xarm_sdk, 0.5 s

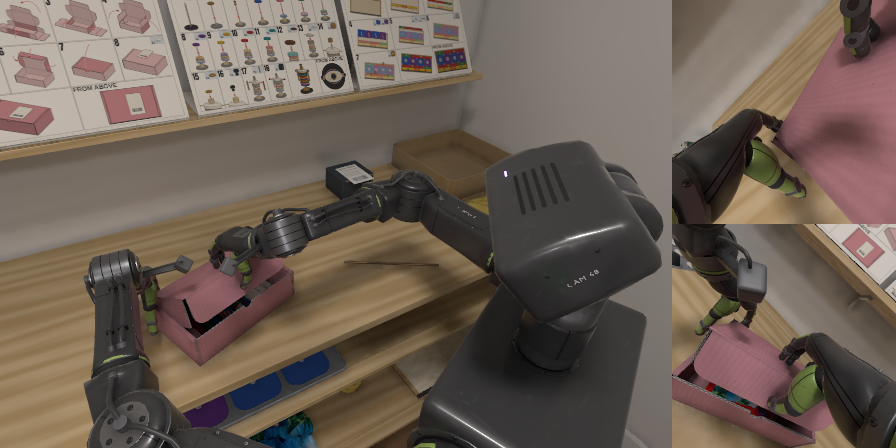R 587 -10 888, 27 -1 -96, 96 -4 27, 58, tips 14 8 124, 24 81 125, 6 81 125, -10 41 60, -21 41 55. L 692 118 815, 1 -1 -100, -85 53 -1, 94, tips 15 8 124, 24 -99 126, 6 -101 126, -10 -40 66, -21 -39 60. Base. Camera 27 387 1466, 49 -66 -57, -79 -61 2
right.set_servo_cartesian([586.7, -9.9, 887.9, 164.6, -0.3, 87.7])
right.set_gripper_position(514)
right.move_thumb(13.6, 7.9, 124.1)
right.move_index(23.7, 81.1, 125.2)
right.move_middle(5.9, 80.8, 125.1)
right.move_ring(-9.9, 41.0, 60.5)
right.move_little(-21.4, 40.5, 54.7)
left.set_servo_cartesian([692.2, 118.3, 815.0, -179.4, -0.3, -122.2])
left.set_gripper_position(829)
left.move_thumb(14.9, 8.4, 124.1)
left.move_index(23.5, -99.0, 126.4)
left.move_middle(6.1, -101.4, 125.6)
left.move_ring(-9.6, -39.7, 66.2)
left.move_little(-21.0, -38.6, 59.6)
base.move(0.0, 0.0, 0.0)

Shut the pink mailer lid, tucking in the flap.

right.set_servo_cartesian([588.2, -9.3, 882.3, 163.0, -0.5, 87.5])
right.set_gripper_position(497)
right.move_thumb(15.6, 9.6, 124.0)
right.move_index(23.7, 81.3, 125.2)
right.move_middle(5.9, 81.5, 124.5)
right.move_ring(-9.9, 41.0, 63.5)
right.move_little(-21.0, 39.6, 57.4)
left.set_servo_cartesian([690.8, 118.1, 813.5, -179.6, -0.2, -122.6])
left.set_gripper_position(835)
left.move_thumb(15.0, 7.8, 123.9)
left.move_index(25.6, -100.8, 124.2)
left.move_middle(6.1, -101.6, 125.6)
left.move_ring(-9.7, -39.8, 66.2)
left.move_little(-20.8, -38.6, 59.7)
base.move(0.2, 0.0, 0.0)
